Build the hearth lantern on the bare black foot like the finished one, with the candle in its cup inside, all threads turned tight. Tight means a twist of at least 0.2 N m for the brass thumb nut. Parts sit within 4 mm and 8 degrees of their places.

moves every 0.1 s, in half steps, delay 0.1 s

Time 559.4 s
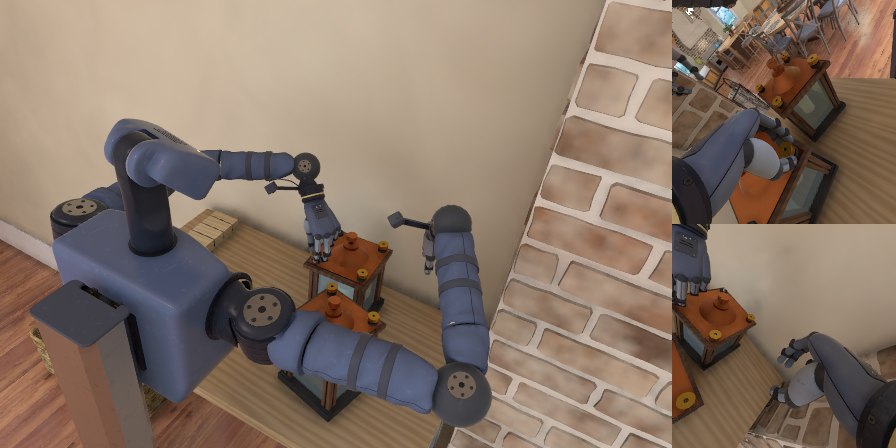C538 R563700480501600505518495598037t515521625i523572625m506573625r490540566l479539559e557678378 L502733518502600494472506596019t516471624i525437626m506437626r490458556l478459551e420690541

L503500500502594501500t497495499i499503499m500503499l500500501e600464442
L503500500502578501500t498492498i498505498m500504498e586464444
L501498498502554501500t498487496i498507498m500507498
L500498500502526501500t499485495i498509497m500507497l501500500
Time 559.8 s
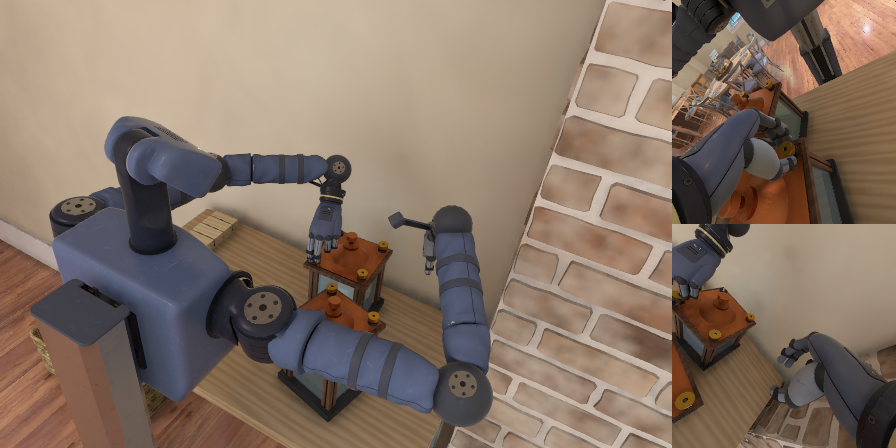C538 R563700480501600505518495598037t515521625i523572625m506573625r490540566l479539559e557677377 L502733518499600494528506596019t516471624i524437625m506437625r490458557l478459552e437685530

hold
L500498500t499486496r500499499
Ll500500499
Lt499492498i499505499m500504499
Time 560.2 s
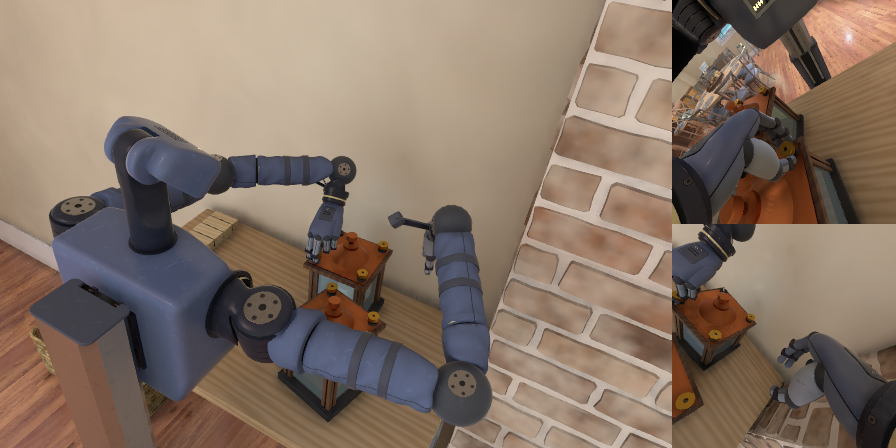C538 R563700480501600505518495598037t515521625i523572625m506573625r490540566l479539559e557677377 L502733518499600494531506595018t516470624i524437625m506437625r490457556l478458552e438685529

Lt500499500i500501500m500501500r500501500l500500501
L500498500502488501500t500501500i500499500m500499500l500500501
L500498500502466501500t500502500i500497500m500497500
L499500502500440500500t500503500i500496500m500496500e436500547
